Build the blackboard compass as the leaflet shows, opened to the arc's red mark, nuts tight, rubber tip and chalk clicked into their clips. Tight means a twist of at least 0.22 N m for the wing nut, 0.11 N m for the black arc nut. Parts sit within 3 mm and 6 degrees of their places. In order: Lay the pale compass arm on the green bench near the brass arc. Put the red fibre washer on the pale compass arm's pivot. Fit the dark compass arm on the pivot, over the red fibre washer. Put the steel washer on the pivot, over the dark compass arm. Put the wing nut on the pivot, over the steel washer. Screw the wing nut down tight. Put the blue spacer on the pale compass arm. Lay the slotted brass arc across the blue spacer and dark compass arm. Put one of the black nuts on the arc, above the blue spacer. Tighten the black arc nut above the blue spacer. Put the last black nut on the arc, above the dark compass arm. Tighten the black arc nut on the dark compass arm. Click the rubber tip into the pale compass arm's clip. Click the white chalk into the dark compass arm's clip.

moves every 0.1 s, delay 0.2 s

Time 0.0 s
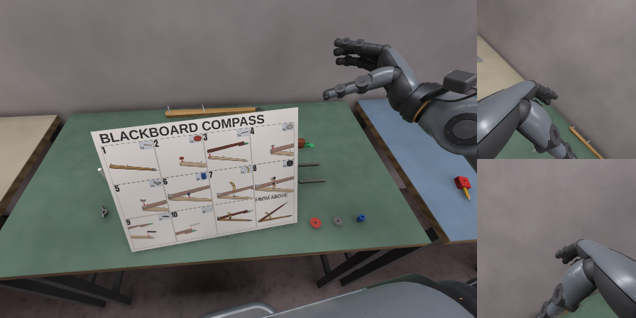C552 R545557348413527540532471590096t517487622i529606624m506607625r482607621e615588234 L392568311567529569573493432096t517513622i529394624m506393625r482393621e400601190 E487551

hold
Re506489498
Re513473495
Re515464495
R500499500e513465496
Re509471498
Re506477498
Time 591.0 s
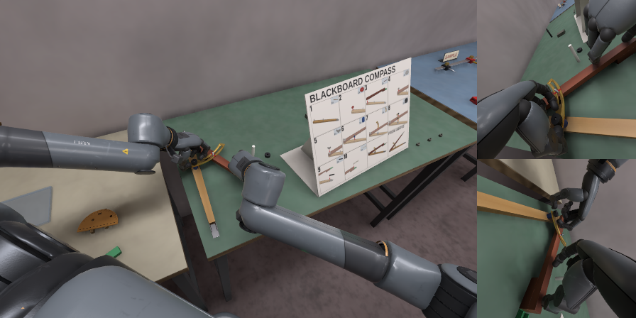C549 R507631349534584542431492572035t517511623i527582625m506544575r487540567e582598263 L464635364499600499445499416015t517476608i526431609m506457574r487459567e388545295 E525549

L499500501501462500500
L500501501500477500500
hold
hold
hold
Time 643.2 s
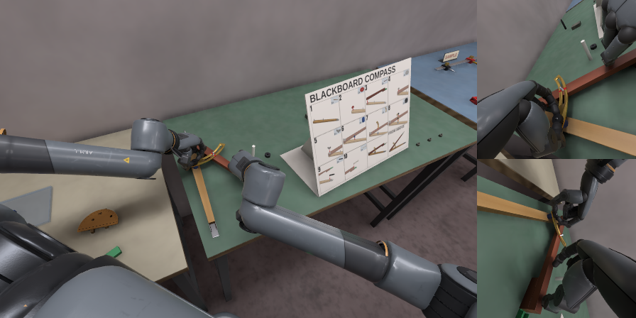C549 R507631349534584542431492572035t517511624i527582625m506544575r487540567e582598263 L464636365500600500454500411005t518470608i525441609m506455564r487458557e388547295 E525549

L501502502500508501500
hold
hold
L501502501499506500500
Ri500500499 L501502501499512500500
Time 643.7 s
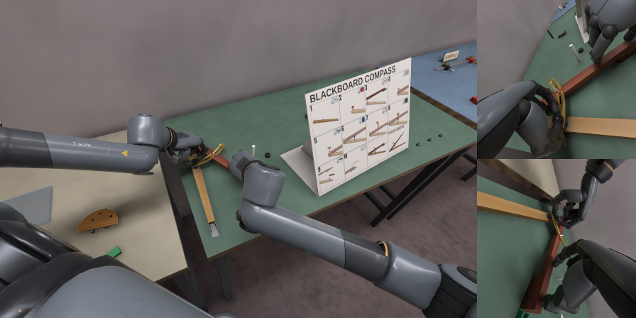C549 R507631349534584542431492572035t517511623i527582625m506544575r487540567e582598263 L464636365500600501441500420005t518470608i525441609m506455564r487458557e388545295 E525549

L501502501499514500500
L501502501500512500500
L501502501500508500500
hold
Ri500500501
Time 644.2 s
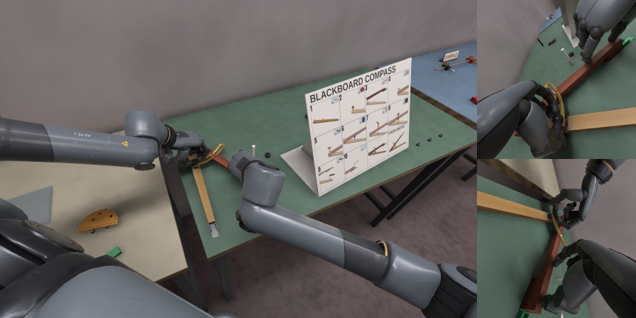C549 R507632349534584542431493572035t517511623i527582624m506544575r487540567e582598263 L464636365500600501428501431005t518470608i525441609m506455564r487458557e389543296 E525549

hold
hold
L501502501500506500500
Rt507501501 L501503501499511501500
L501503501499513501500
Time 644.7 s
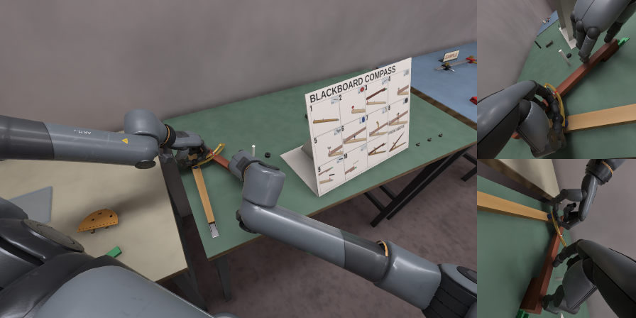C549 R507631349534584542431492572035t517511623i527582625m506544575r487540567e582598263 L464636365500600501426501433005t518470608i525441609m506455564r487458557e389542297 E525549

L501503501499513500500
L501503501500509500500
hold
hold
L500503501499506501500
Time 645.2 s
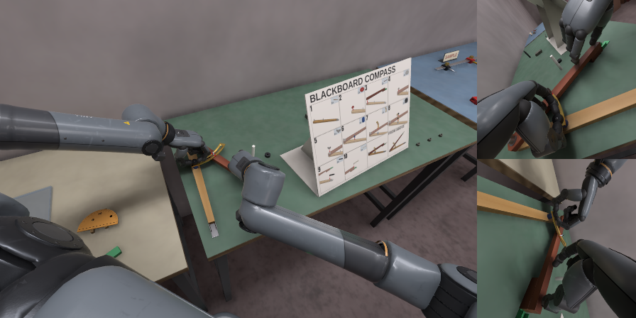C549 R507631349534584542431493572035t517511624i527582625m506544575r487540567e582598263 L464636365500600501415501448005t518470608i525441609m506455564r487458557e390542298 E525549

Rt507500500 L500503500499511501500
L501503500499514500500
L501503500499513500500
L501502500499509500500
hold
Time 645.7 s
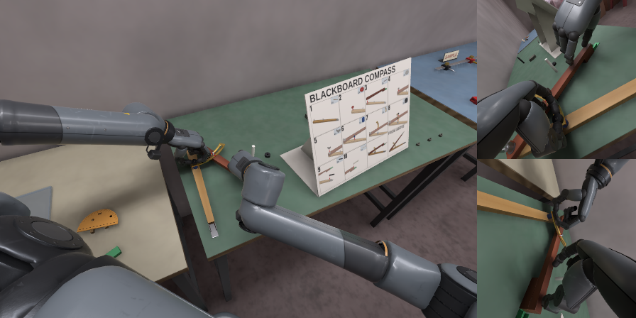C549 R507631349534584542431492572035t517511624i527582625m506544575r487540567e582598263 L464636365500600500408501461006t519471608i525441609m506455564r487458557e391543299 E525549

hold
L501503501500501501500
Ri500501500
hold
Lt501484493i499516489r500499500
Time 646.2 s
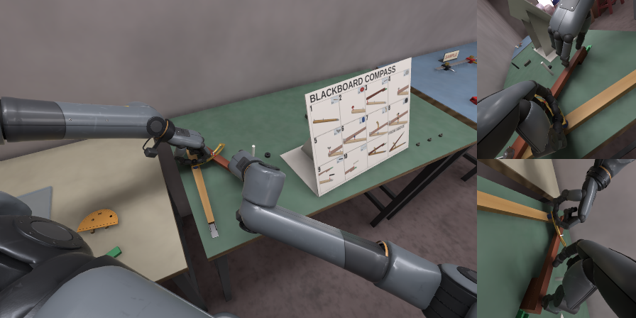C549 R507631349534584542431492572035t517511623i527582625m506544575r487540567e582598263 L465636365500600501406500465006t519471608i525441609m506455564r487458557e391544300 E525549

Lt500494498i499506497
Lt500501500i500499500r500501500
Lt500501500r500501500
L500502501t500502500i500498500
Lt500503500i500498500
Lt500506500i501493500m500500502r500500502
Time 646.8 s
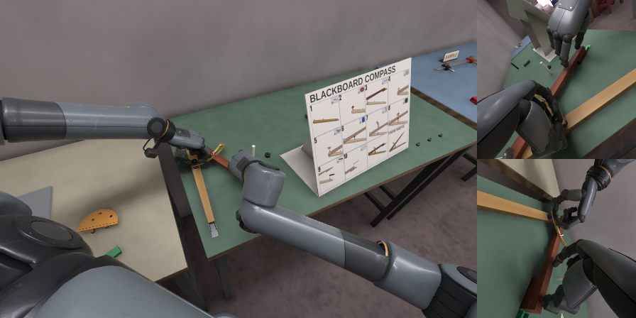C549 R507631349534584542431492572035t517511623i527582625m506544575r487540567e582598263 L465636365500600500406500465008t519472608i525440610m506455564r487458557e391544300 E525549

Lt499504500i501491500m500501505r500501505
Lt499501500i501492499m500501507r500502506
Lt499498500m500501507r500501506
L500500502t499499500i500499500m500500505r500500505
L500495502i500501501m500499503
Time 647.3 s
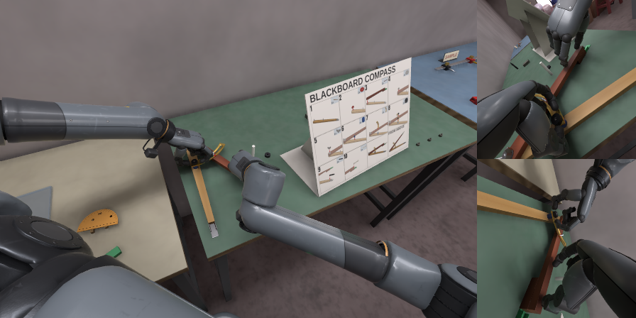C549 R507631349534584542431492572035t517511623i527582625m506544575r487540567e582598263 L465636364500600500406500466017t518477608i526431609m506456569r487460561e391544300 E525549

L500490502t500501500m500499502
L501488501t500501500r500500501
L501489501m500500501
L500493502
hold
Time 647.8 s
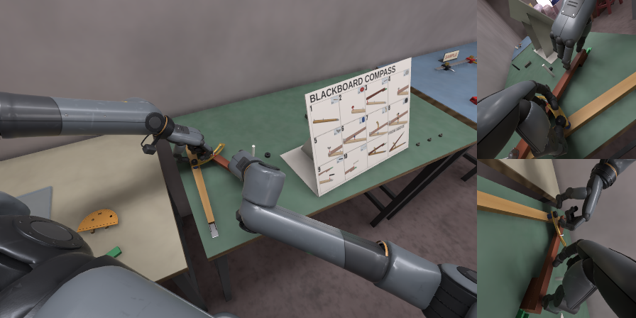C549 R507631349534584542431492572035t517511623i527582625m506544575r487540567e582598263 L465631364500600500406500466017t518477608i526431609m506456574r487460566e391541299 E525549

hold
hold
L501498499503499501500t500501500i500499500
L501494496506498501500t500502500i500498500
L502494493507497501500t500502500
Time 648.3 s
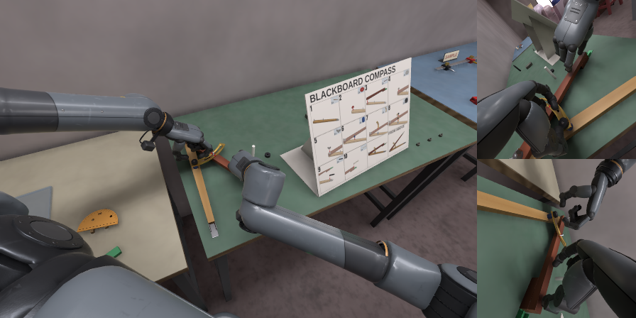C549 R507631348534584542431492572035t517511623i527582625m506544575r487540567e582598263 L465629364499600502406500465017t518477608i526430609m506456575r487460567e391539298 E525549

L503495493507497501500
L503496492507497501500
L503497493507497501500
L504498492506498500500
L504499495
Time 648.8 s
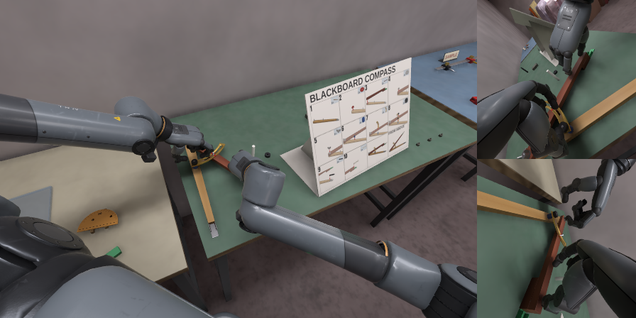C549 R507631349534584542431492572035t517511623i527582625m506544575r487540567e582598263 L465626360497599516408503460020t517479608i526429609m506456575r487460567e391530293 E525549

hold
Le502497501
Rt507501501
Le504495502
hold
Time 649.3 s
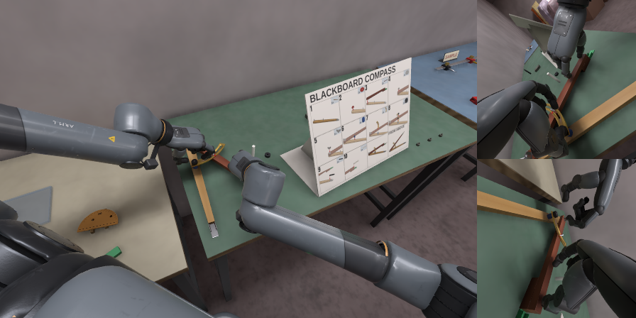C549 R507631349534584542431492572035t517511623i527582625m506544575r487540567e582598263 L466625359497598518409505460020t517479608i526429609m506456575r487460567e391528292 E525549

Le506494503
L501501502
Rt507500500 L501503501e505494503
Ri500500501
hold
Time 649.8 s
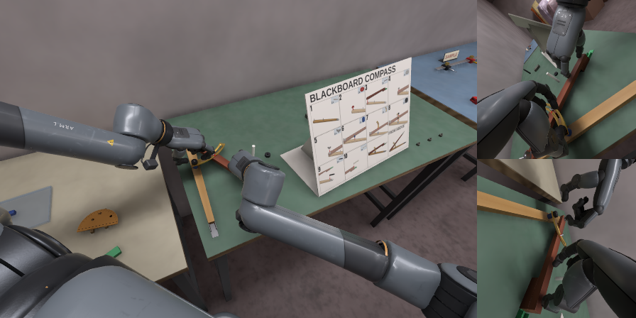C549 R507631349534584542431493572035t517511624i527582625m506544575r487540567e582598263 L466625359497598519409505460020t517479608i526429609m506456575r487460567e394525294 E525549

hold
Ri500501500 Le504496503
hold
hold
hold
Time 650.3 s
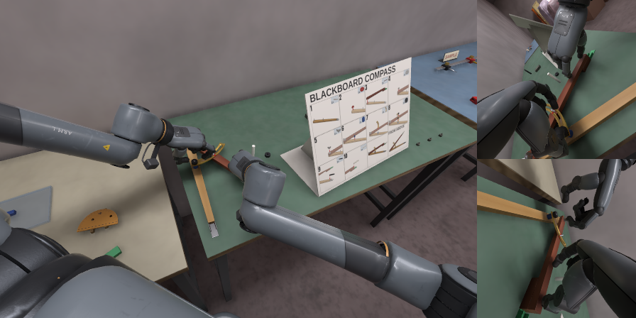C549 R507631349534584542431492572035t517511624i527582625m506544575r487540567e582598263 L466625359496598518409504460020t517479608i526429609m506456575r487460567e395523295 E525549

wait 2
L501501502
Rt506500500 Le498505501
Ri500501500 Le497506501
L500503498503499501500t500502500i500498500
L502505491509497502500e492508495
Ri500501499 L506506485514495502500e494506496
L505514479517494503500t500501500i500499500
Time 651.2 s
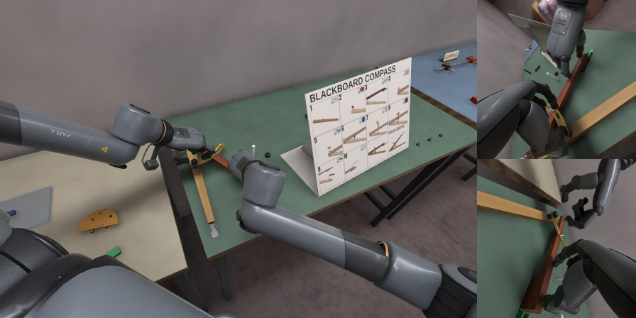C549 R507631348534584542431492572035t517511623i527582625m506544575r487540567e582598263 L466626358496598520409505459021t517479608i526428610m506456575r487460567e394525294 E525549

Ri500501500 L509518479519494502500t500501500
L506519485516495503500
L501518493511495503500
L501513497507497502500i500500499
Rt507501501
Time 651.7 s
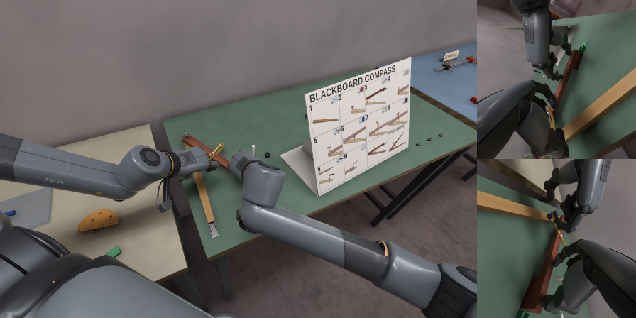C549 R507631349534584542431492572035t517511623i527582625m506544575r487540567e582598263 L469632350488587547413513452023t517481608i526426610m506456575r487460567e386543290 E525549

hold
L500501502
hold
L500503502
L500508502
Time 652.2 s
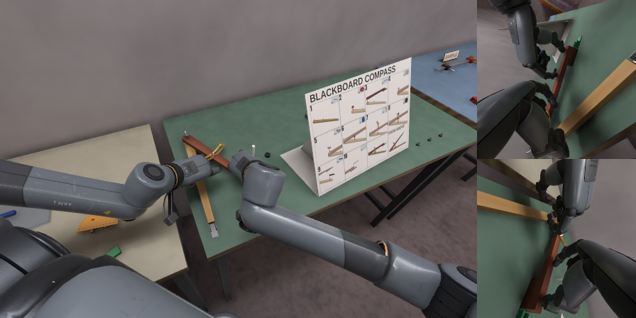C549 R507631349534584542431493572035t517511624i527582625m506544575r487540567e582598263 L469634349486585551414514451023t517481608i526426609m506456575r487460567e385547289 E525549

L499514502t500499500i500501500
L499518502500500500500t500495499i499504499m500500499r500500499
Ri500500501 L500518502t500498500i500500501m500501500r500500501
L501514501t500494499i499505499m500500499r500500499
L500509502t500501500i500500501m500500501r500500501
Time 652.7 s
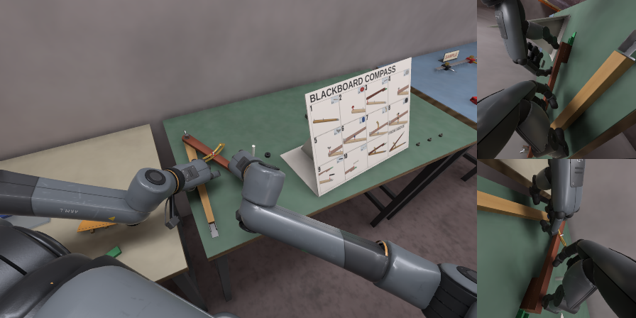C549 R507631349534584542431493572035t517511624i527582625m506544575r487540567e582598263 L469640349486585551414514452020t517479607i526429608m506456574r487460566e384554288 E525549

Lt500498500i500504499m500500499r500500499
Lt500502501i500498501m500500501r500500501
Ri500501500
hold
L501502502t500502500
L503502502t500502500
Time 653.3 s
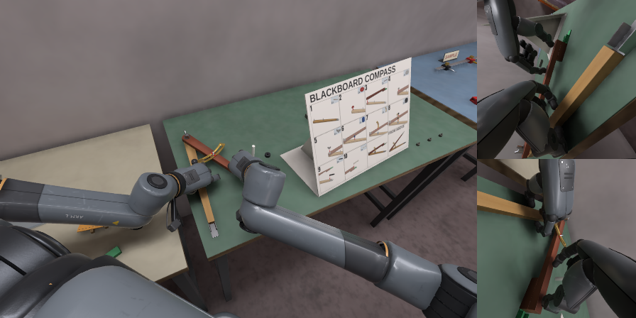C549 R507631349534584542431492572035t517511624i527582625m506544575r487540567e582598263 L469643349486585551414514452018t517477608i526429609m506456575r487460567e383559287 E525549

Ri500501499 L504502503r500500499
L505501503
Rt507500500 L504501503
Lt501500500
L501502502
